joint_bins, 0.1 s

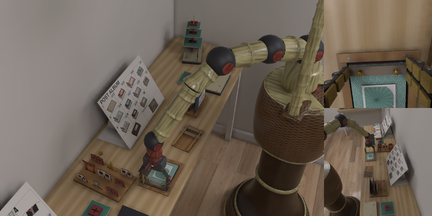R joints -63 72 3 67 0 37 140, 357 655 22, 0 0 -100, 97 23 0, 103. Torso joints 412. Base. Camera -338 1459 1447, 46 -57 -67, -79 -62 -1

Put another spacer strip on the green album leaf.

128 128 128 128 128 128 128 228 128 128 128 128
